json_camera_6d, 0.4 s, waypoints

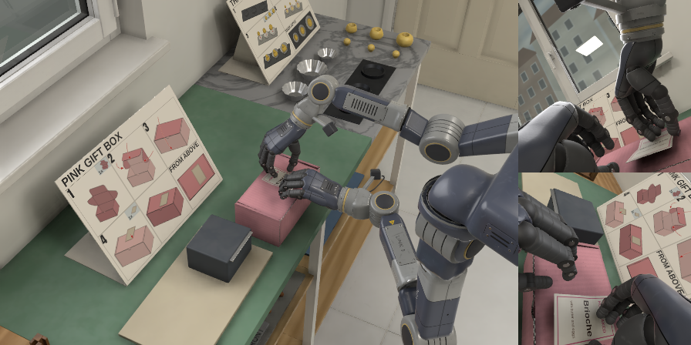R 57 -8 1661, 2 74 68, -93 26 -25, 27, tips 16 25 124, 21 68 126, 4 68 125, -13 68 121, -27 71 109. L 76 42 1587, -69 22 69, 61 68 40, 14, tips 15 -32 125, 21 -62 125, 4 -61 125, -13 -62 121, -28 -64 109. Camera 1212, 0 -74 -67
{"right": {"position": [0.057, -0.008, 1.661], "rotation": [0.357, 0.628, -0.692, -0.934, 0.256, -0.250], "gripper": 0.027, "thumb": [0.016, 0.025, 0.124], "index": [0.021, 0.068, 0.126], "middle": [0.004, 0.068, 0.125], "ring": [-0.013, 0.068, 0.121], "little": [-0.027, 0.071, 0.109]}, "left": {"position": [0.076, 0.042, 1.587], "rotation": [0.380, -0.700, 0.604, 0.611, 0.680, 0.405], "gripper": 0.014, "thumb": [0.015, -0.032, 0.125], "index": [0.021, -0.062, 0.125], "middle": [0.004, -0.061, 0.125], "ring": [-0.013, -0.062, 0.121], "little": [-0.028, -0.064, 0.109]}}

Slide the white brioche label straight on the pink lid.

{"right": {"position": [0.059, -0.004, 1.666], "rotation": [0.382, 0.615, -0.690, -0.923, 0.286, -0.256], "gripper": 0.033, "thumb": [0.015, 0.025, 0.124], "index": [0.021, 0.074, 0.126], "middle": [0.004, 0.073, 0.127], "ring": [-0.013, 0.069, 0.121], "little": [-0.027, 0.071, 0.109]}, "left": {"position": [0.065, 0.035, 1.599], "rotation": [0.379, -0.701, 0.605, 0.611, 0.680, 0.405], "gripper": 0.014, "thumb": [0.014, -0.031, 0.124], "index": [0.021, -0.062, 0.125], "middle": [0.004, -0.061, 0.125], "ring": [-0.013, -0.062, 0.121], "little": [-0.028, -0.064, 0.109]}}
